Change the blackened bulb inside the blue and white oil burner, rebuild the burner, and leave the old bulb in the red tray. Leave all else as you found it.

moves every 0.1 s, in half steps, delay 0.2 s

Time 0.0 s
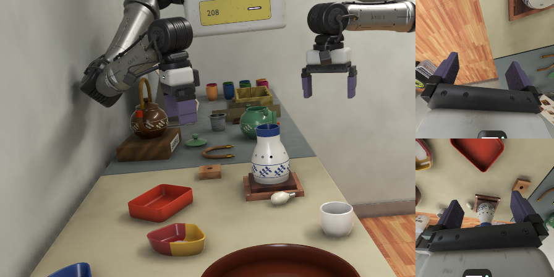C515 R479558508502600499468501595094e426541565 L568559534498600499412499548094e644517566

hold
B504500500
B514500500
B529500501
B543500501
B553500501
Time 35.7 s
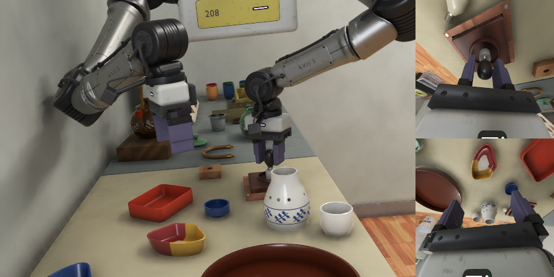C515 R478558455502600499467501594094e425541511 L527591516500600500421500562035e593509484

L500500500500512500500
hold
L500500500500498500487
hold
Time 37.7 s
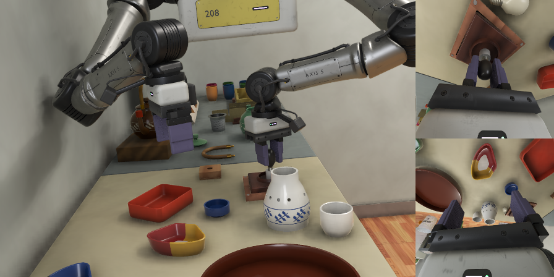C515 R478558455502600499467501594094e425541511 L527591516500600500412500453026e602523492

L500498500500396500500e514542534
L500500500500396500500
L499500502500394500500
L499498502500394500500
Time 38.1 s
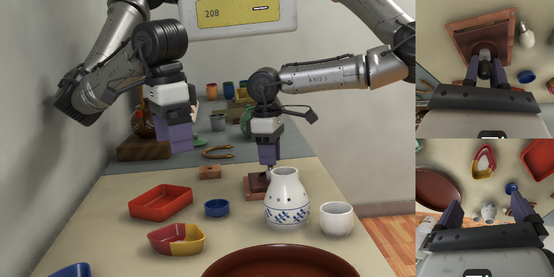C515 R478558455502600499467501594094e425541511 L527591516500600500469500405026e606533499

L500500500500396500500
L500500500500396500500
L500498500500394500500e503538544
L499500502500394500500
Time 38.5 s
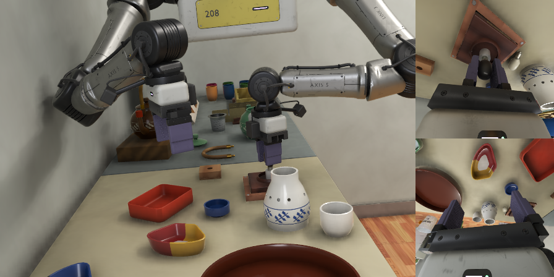C515 R478558455502600499467501594094e425541511 L527591516500600500544500410026e608543509

L500500500500396500500
L499498502500396500500
L499500502500396500500
L500500500500396500500e489538553
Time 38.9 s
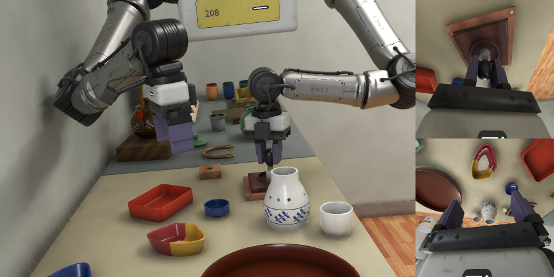C515 R478558455502600499467501594094e425541511 L527591516500600500594500467026e608552519

L500498500500394500500
L500498500500394500500
L499500502500396500500e476534562
L499500502500396500500
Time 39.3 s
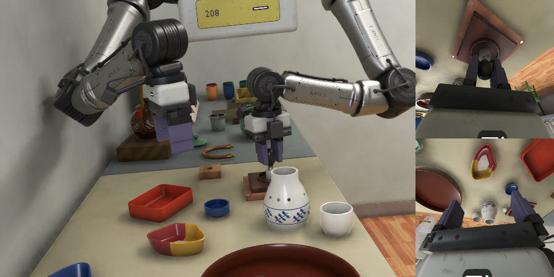C515 R478558455502600499467501594094e425541511 L527591516500600500591500542026e606560531

L500498500500394500500
L499498502500396500500e463530564
L497500501500400500500
L498500499500416500500
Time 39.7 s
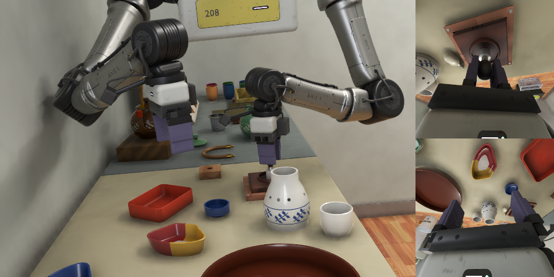C515 R478558455502600499467501594094e425541511 L527591516500600500544500590026e600568545

L500500500500440500500e478510529
L500500500500468500500
hold
hold
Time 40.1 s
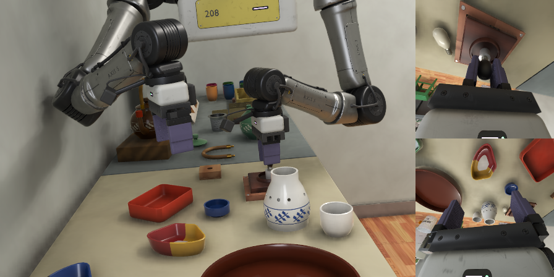C515 R478558455502600499467501594094e425541511 L527591516500600500482500598026e593572556

hold
L500500500500500500510
hold
hold
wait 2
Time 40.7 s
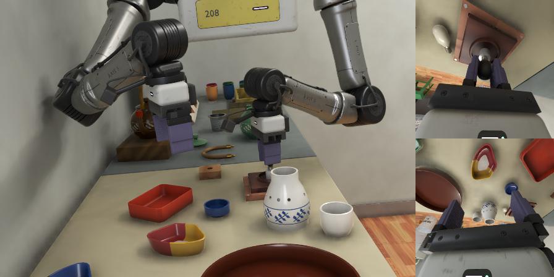C515 R478558455502600499467501594094e425541511 L527591516500600500480500598026e593572556

hold
L500500500500512500500
L500500500500534500500e518490473
L500498500500562500500
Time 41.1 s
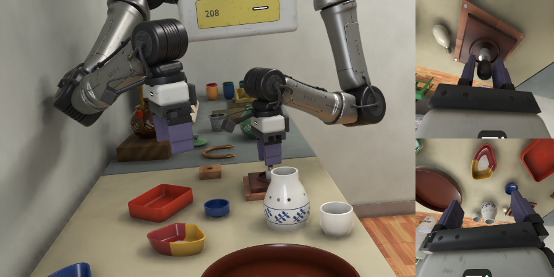C515 R478558455502600499467501594094e425541511 L527591516500600500480500598036e593572556

L500498500500588500500
L500500500502604501500e540470429
L500500500502610501500
L501500498500610500500
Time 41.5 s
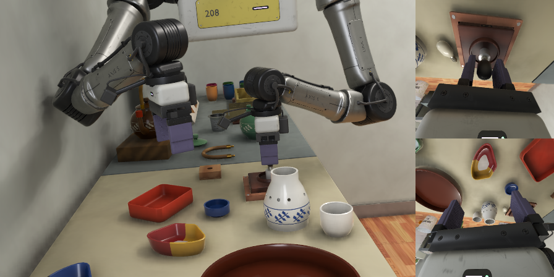C515 R478558455502600499467501594094e425541511 L527590516500600500522500598036e598569548

L500500500500610500500
L500500500502610501500e523458431
L500500500502610501500
L501500498500610500500
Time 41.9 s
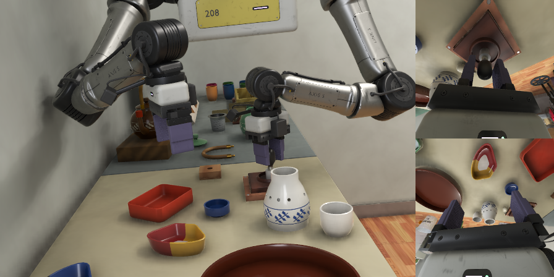C515 R478558455502600499467501594094e425541511 L527591516500600500585500552036e605562533

L500500500500610500500
L499500502502610501500e507454441
L500498500502610501500
L501498498500612500500
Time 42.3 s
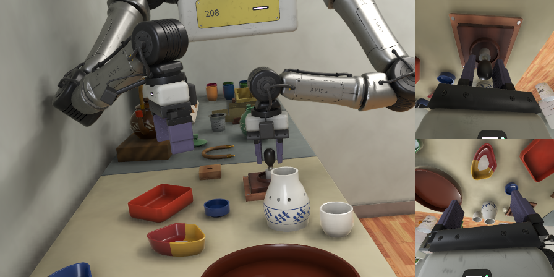C515 R478558455502600499467501594094e425541511 L527591516500600500596500474036e608553520

L500500500500610500500
L497500501500610500500
L498500499500610500500e489450450
L500500500500612500500
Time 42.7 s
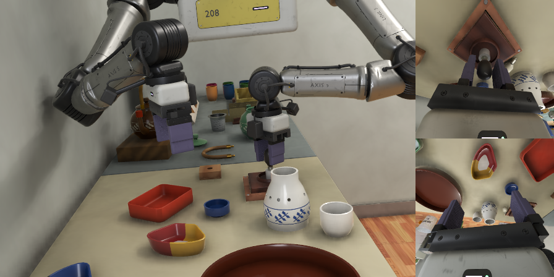C515 R478558455502600499467501594094e425541511 L527591516500600500547500412036e608543509

L501500498502610501500
L500498500502610501500
L500498500500610500500
L500500500500612500500
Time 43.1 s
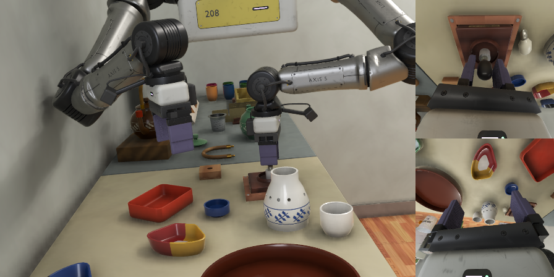C515 R478558455502600499467501594094e425541511 L527591516500600500478500402036e606533499

L500500500500610500500
L500500500500610500500
L500500500500610500500e464442464
L500498500500610500500
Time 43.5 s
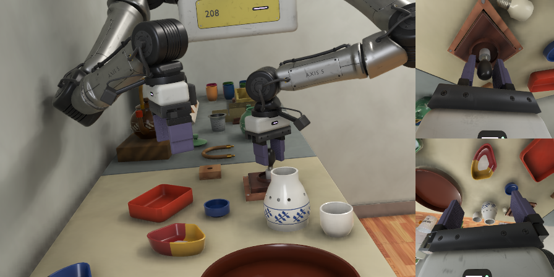C515 R478558455502600499467501594094e425541511 L527591516500600500409500457036e602523491

L500498500500610500500
L500500500500610500500
L500500500500612500500
L500500500500610500500e469464486
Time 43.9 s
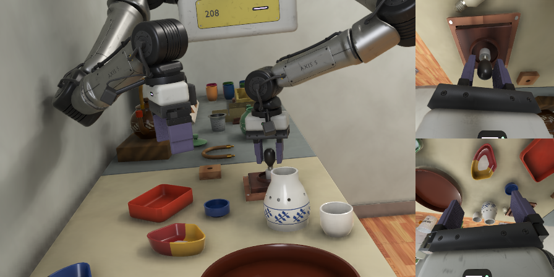C515 R478558455502600499467501594094e425541511 L527591516500600500404500527036e594511484

L500498500500610500500e493490496
L500500500500610500500e490490497
L499500502500612500500
L498500499500600500500
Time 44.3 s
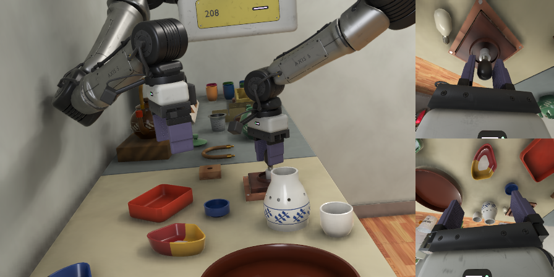C515 R478558455502600499467501594094e425541511 L527591516500600500462500592036e588503481

L499500497501576498500
L500500500501548498500e478480495
L502498501500522500500
hold
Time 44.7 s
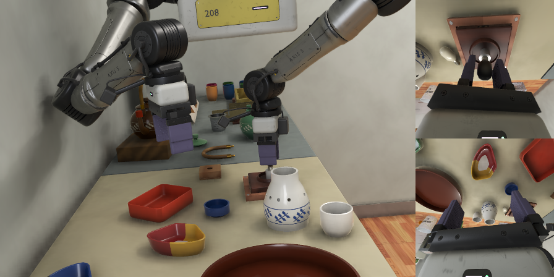C515 R478558455502600499467501594094e425541511 L527591516500600500526500597036e580495479

L500500500
L498502499500500500487
hold
hold
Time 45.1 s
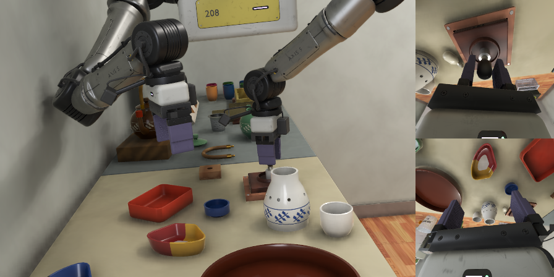C515 R478558455502600499467501594094e425541511 L527590516500600500540500591036e580494479

hold
hold
hold
L500498500500488500500
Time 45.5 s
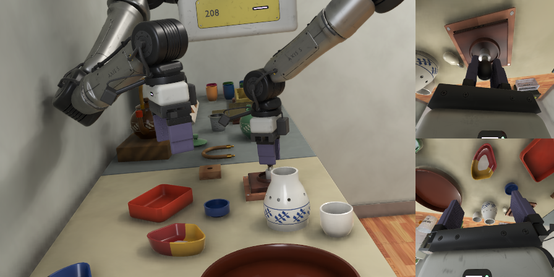C515 R478558455502600499467501594094e425541511 L527591516500600500541500591026e580495479

L500498500500466500500
L500498500500440500500
L500500500500416500500
L500500500500402500500
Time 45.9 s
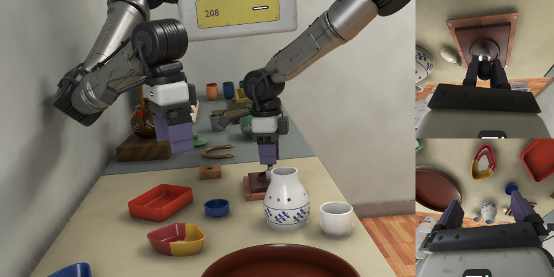C515 R478558455502600499467501594094e425541511 L527591516500600500525500597026e581496479

L502500501500396500500
L500500500500396500500
L500500500500396500500
L500500500500394500500
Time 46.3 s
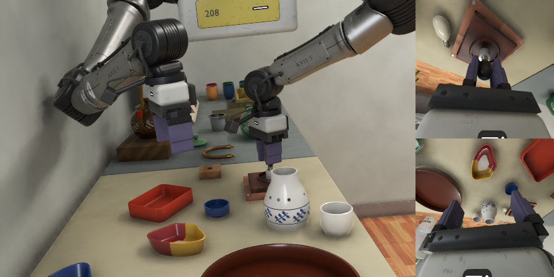C515 R478558455502600499467501594094e425541511 L527590516500600500455500589026e590506482

L499500502500394500500
L499500502498396499500
L500500500498396499500
L500500500500394500500
